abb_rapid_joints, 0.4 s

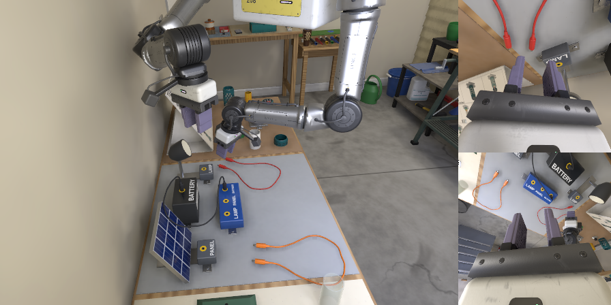R joints 59 0 -66 84 55 -107 71, 492 87 364, 0 0 -100, 0 -100 0, 32. L joints 5 9 -64 98 10 -76 -20, 250 -72 87, 9 -26 -96, 99 11 6, 33. Torso joints 768. Base. Camera 889 556 697, -60 -57 -57, -66 75 -6
T_ROB_R: MoveAbsJ [58.7,-0.1,-65.8,83.5,54.7,-106.9,71.4], vmax, fine, tool0;
T_ROB_R: g_MoveTo 32.3;
T_ROB_L: MoveAbsJ [5.1,8.8,-63.7,97.8,10.3,-76.3,-20.1], vmax, fine, tool0;
T_ROB_L: g_MoveTo 32.7;
Set_torso [767.8];
Set_base [0.0,0.0,0.0];

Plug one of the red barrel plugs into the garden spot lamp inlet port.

T_ROB_L: MoveAbsJ [4.2,7.7,-62.0,93.3,13.1,-71.6,-19.5], vmax, fine, tool0;
Set_base [-0.1,-0.2,0.0];
